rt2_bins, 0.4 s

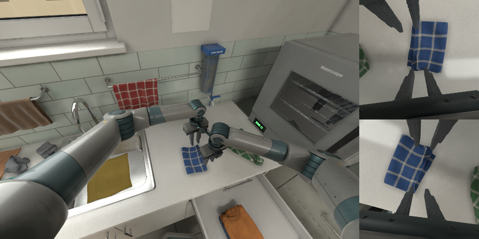R 519 -133 975, 7 2 -100, 50 -87 1, 32. L 634 -61 983, -1 -4 -100, -45 89 -3, 29. Base. Head 3 45. Camera 139 2 1668, 70 4 -71, 5 -100 0

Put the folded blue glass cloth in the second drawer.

0 123 133 136 124 128 181 191 123 163 145 123 114 166 186 128 128 128 128 128
